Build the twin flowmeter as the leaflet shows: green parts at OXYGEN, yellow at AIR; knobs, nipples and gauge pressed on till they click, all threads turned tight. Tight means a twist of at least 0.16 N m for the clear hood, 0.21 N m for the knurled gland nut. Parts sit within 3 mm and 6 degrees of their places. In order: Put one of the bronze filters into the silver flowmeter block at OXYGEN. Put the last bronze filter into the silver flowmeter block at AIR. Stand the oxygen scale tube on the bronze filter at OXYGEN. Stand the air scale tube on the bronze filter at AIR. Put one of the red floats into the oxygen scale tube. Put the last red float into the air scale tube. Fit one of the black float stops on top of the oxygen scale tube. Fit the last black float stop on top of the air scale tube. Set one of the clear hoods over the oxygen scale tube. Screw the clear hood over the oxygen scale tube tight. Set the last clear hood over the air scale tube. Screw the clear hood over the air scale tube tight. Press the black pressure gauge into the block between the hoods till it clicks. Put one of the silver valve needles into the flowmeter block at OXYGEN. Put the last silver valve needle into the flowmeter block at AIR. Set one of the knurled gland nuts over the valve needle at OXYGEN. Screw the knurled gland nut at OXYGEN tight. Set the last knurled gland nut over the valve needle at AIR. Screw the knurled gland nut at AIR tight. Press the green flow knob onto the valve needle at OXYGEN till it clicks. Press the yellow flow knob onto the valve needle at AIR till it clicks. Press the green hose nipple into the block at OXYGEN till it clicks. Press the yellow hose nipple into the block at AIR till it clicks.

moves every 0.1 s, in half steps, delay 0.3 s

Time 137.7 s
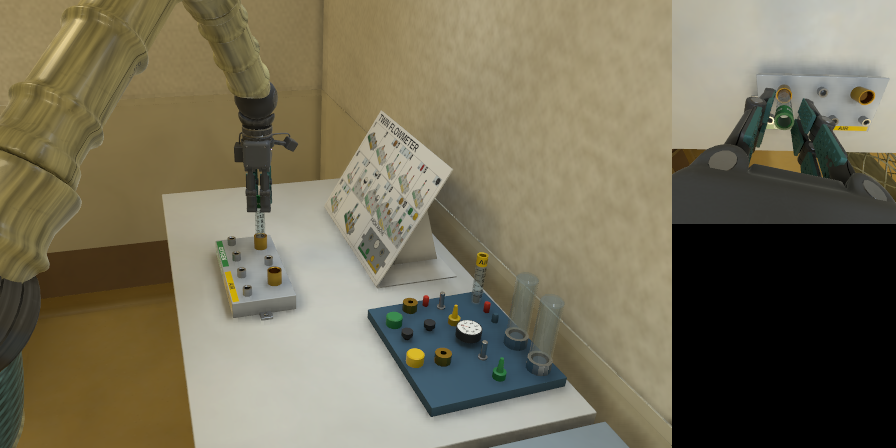C527 R461650569500600500503500400033e445517477

R512460497e510480481
R527476491e516488483
R553490481e531494482
R577498470e546498478
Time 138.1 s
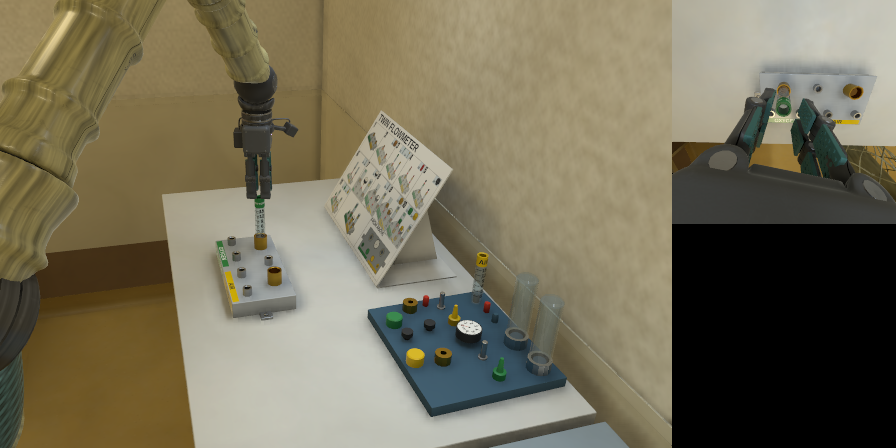C527 R461641569500600501503501400035e445511473

R592502464e556500476
R598504463e560502475
R600504464e562506474
R600504464e559508473
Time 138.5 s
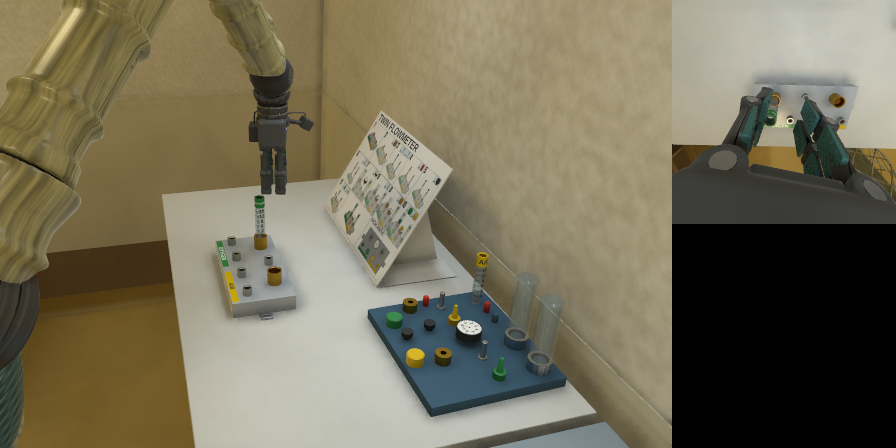C527 R472638565500600500503500400040e451510469

R600504463500498498500e557508473
R600502463
R600502463
R598502463500500500500
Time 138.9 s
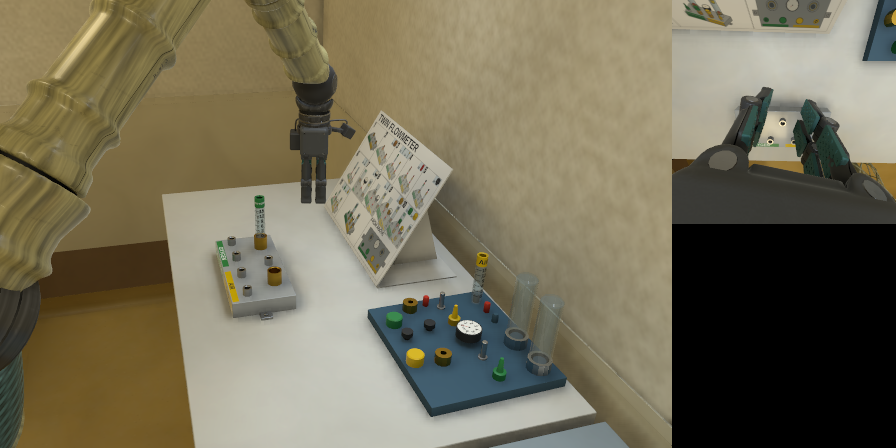C527 R494639556500600500503500400040e465511463

R598504463
R600504465e557522471
R600502465500498498500e556524469
R600502463
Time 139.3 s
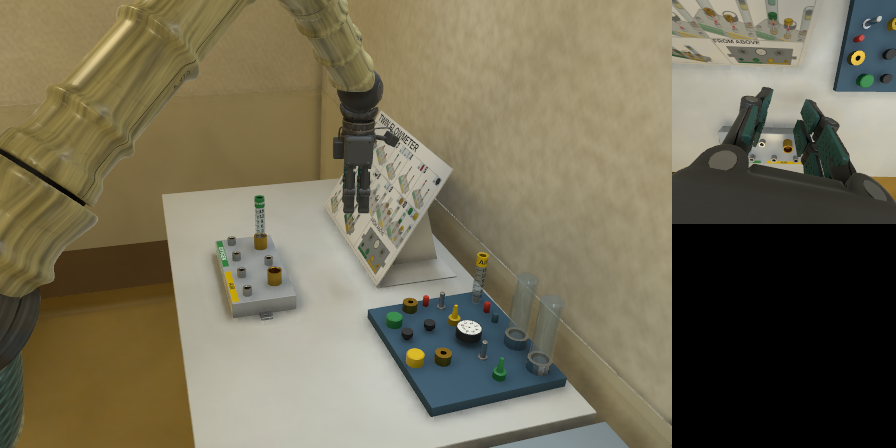C527 R516639548500600500504500400040e477513456

R598504463
R596502465500500500500
R597502465
R594504464
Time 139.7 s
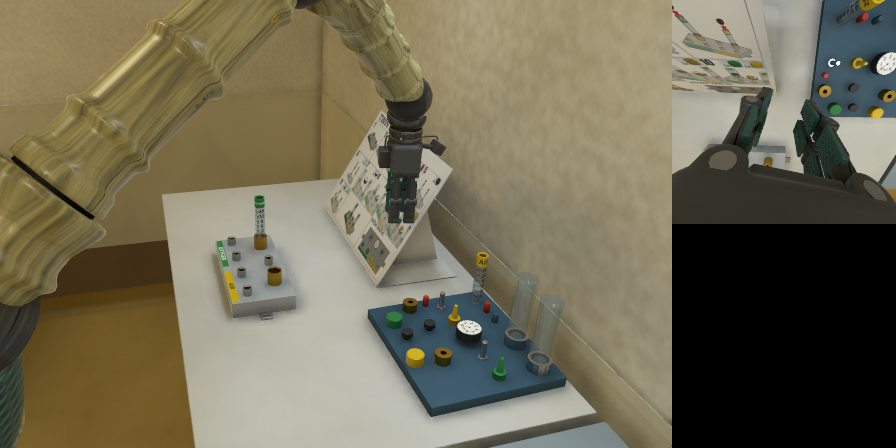C527 R538640539500600500505500400040e489518450

R587504468
R574502473e536532481
R559502479500498498500
R547504482
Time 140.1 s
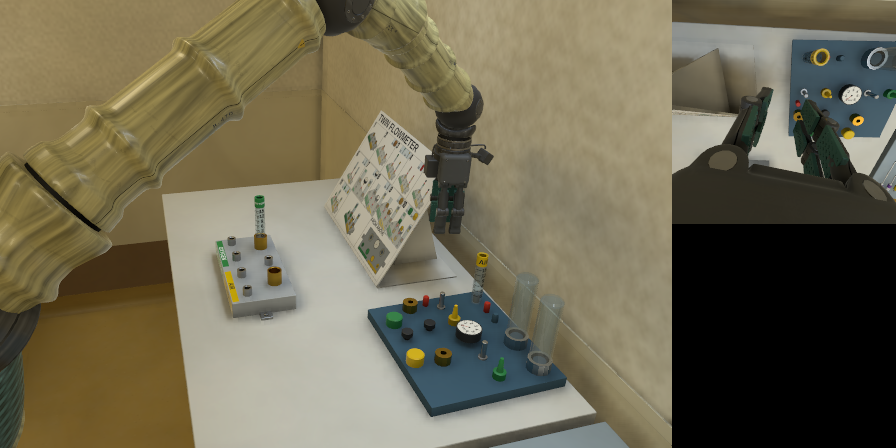C527 R560641531500600500505500400040e499525444

R532508488
R521512493
R511516495
R504514499
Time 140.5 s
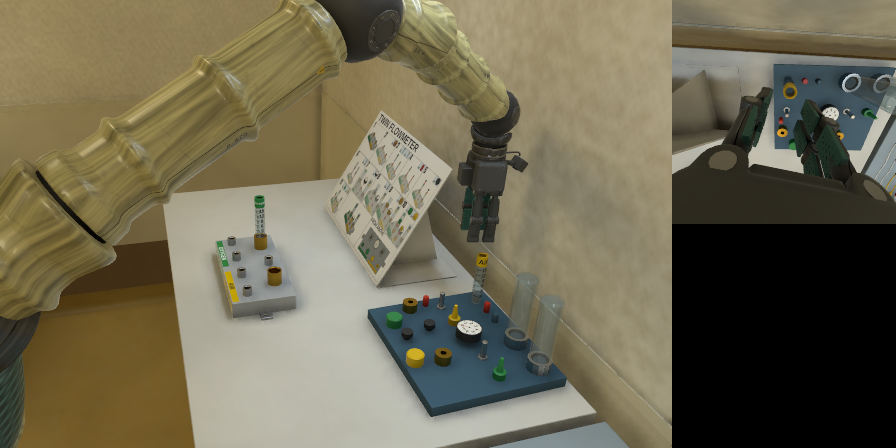C527 R574642525500600500506500400040e506532441

R500508500
hold
hold
hold
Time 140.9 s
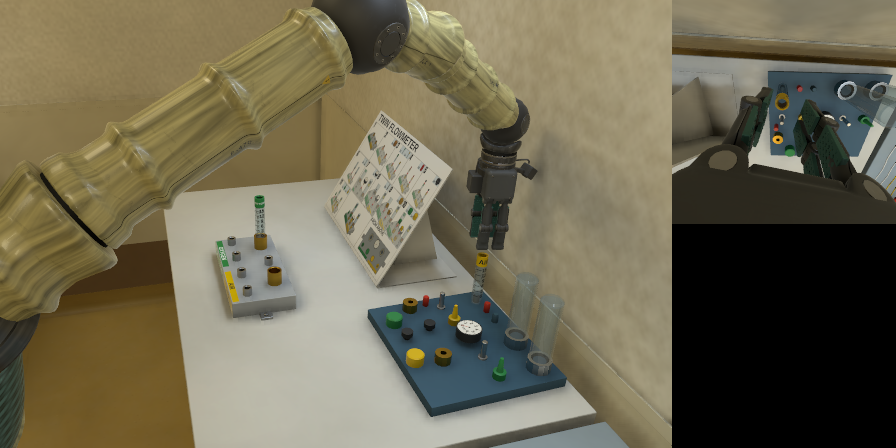C527 R577645524500600500506500400040e507534441

hold
R499518502
R497536503
R497546503
R499546502
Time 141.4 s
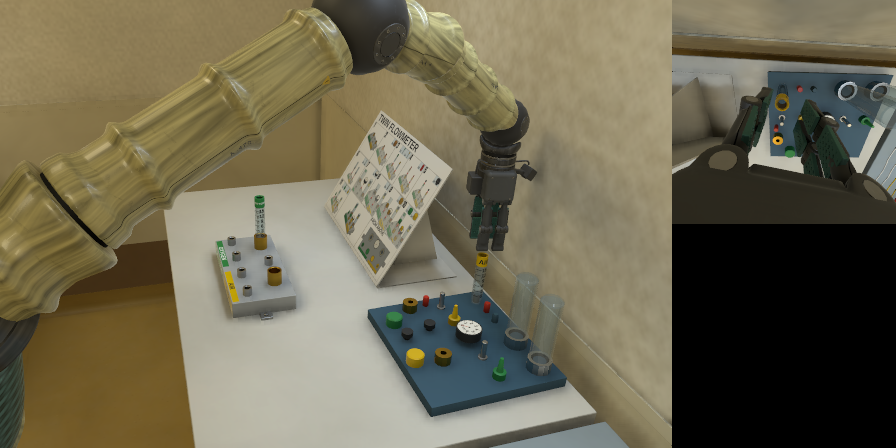C527 R577645524500600500506500400040e507534441

R500534500
R500520498
R498510499
hold
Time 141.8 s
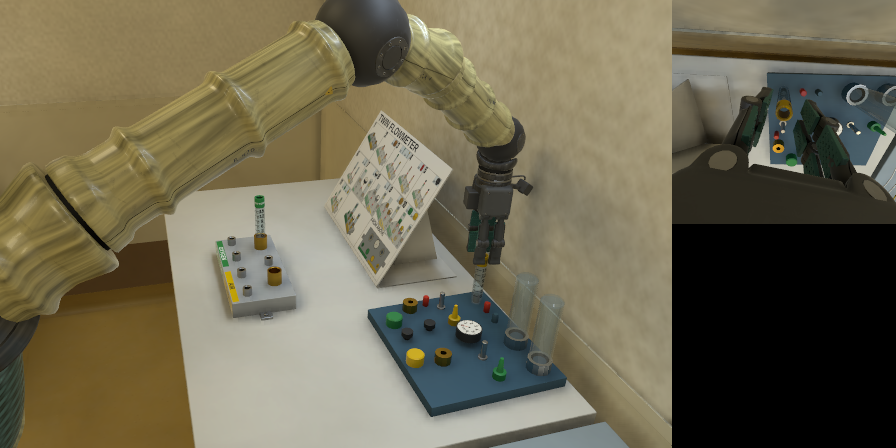C527 R577655525500600500506500400040e508539444

hold
R500498500500500500475
hold
hold
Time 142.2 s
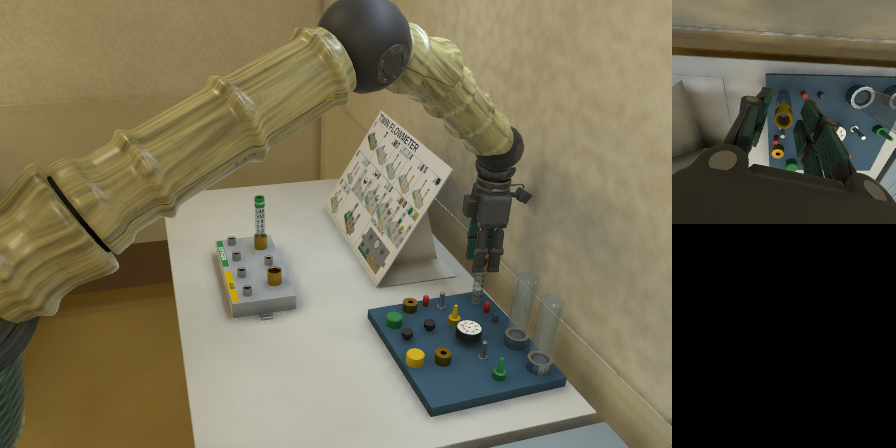C527 R577658524500600500506500400040e509541444

hold
hold
hold
R498482500500500500496
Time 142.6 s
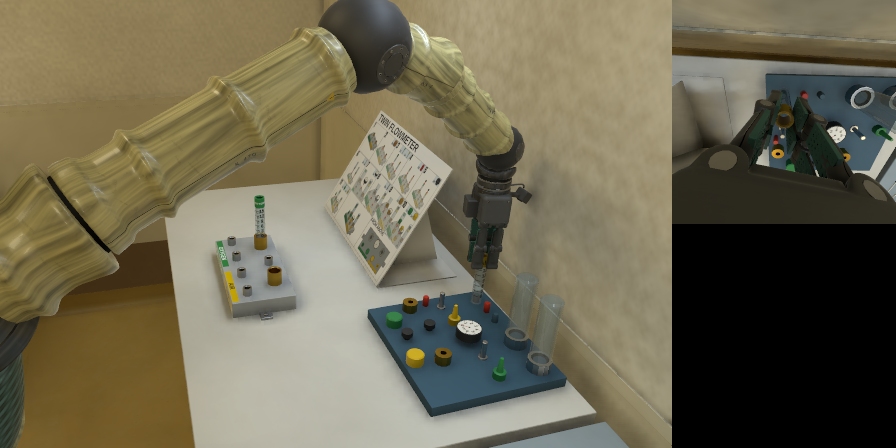C527 R577658524500600500506500400018e509541444

R498464500
R498456500
R494458500
R478470501e493472489
R457484502
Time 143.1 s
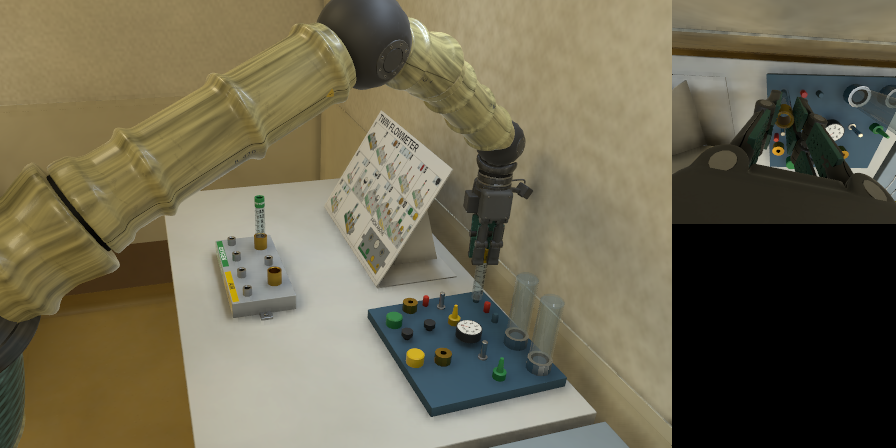C527 R577654525500600500506500400018e508539444

R429488503
R404488505
R392486506
R390486507
